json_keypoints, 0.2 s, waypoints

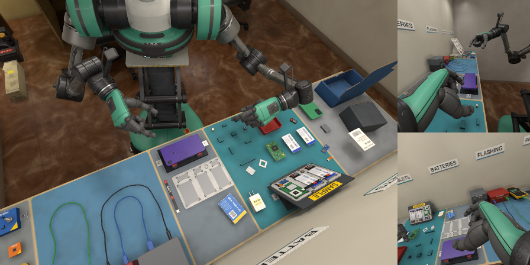R 478 7 231, 7 79 -60, 100 -4 7, 46, tips 15 5 125, 15 88 126, 6 43 74, -10 40 66, -21 39 59. L 405 302 145, -27 -63 -73, -69 65 -31, 40, tips 15 -10 125, 15 -85 126, 6 -44 74, -10 -40 66, -21 -39 59. Base. Camera 800 84 754, -47 9 -88, 9 99 6
{"right": {"points": [469.7, -88.2, 303.4, 445.3, 8.1, 228.6, 511.1, 5.8, 233.1], "thumb": [15.0, 5.0, 124.9], "index": [14.7, 88.4, 125.7], "middle": [6.0, 43.3, 74.4], "ring": [-9.8, 40.0, 65.8], "little": [-21.2, 39.1, 59.3]}, "left": {"points": [437.1, 378.0, 232.4, 384.6, 321.8, 135.6, 425.6, 282.9, 154.3], "thumb": [14.6, -9.6, 124.6], "index": [14.9, -84.5, 125.6], "middle": [6.0, -43.7, 73.9], "ring": [-10.1, -40.0, 66.1], "little": [-21.4, -39.4, 59.5]}, "base": [0.0, 0.0, 0.000]}

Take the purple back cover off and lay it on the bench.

{"right": {"points": [479.0, -59.7, 283.0, 440.1, 24.4, 197.2, 518.4, 29.7, 203.0], "thumb": [15.2, -3.4, 124.3], "index": [14.8, 97.4, 125.8], "middle": [6.0, 43.7, 73.9], "ring": [-9.8, 40.1, 65.7], "little": [-21.0, 39.1, 59.3]}, "left": {"points": [446.1, 347.2, 229.6, 387.8, 322.7, 122.0, 426.1, 267.7, 135.5], "thumb": [15.0, -3.3, 124.4], "index": [15.3, -89.9, 125.2], "middle": [6.0, -43.7, 74.0], "ring": [-9.9, -40.0, 65.6], "little": [-21.2, -39.4, 59.5]}, "base": [0.3, 0.2, 0.001]}
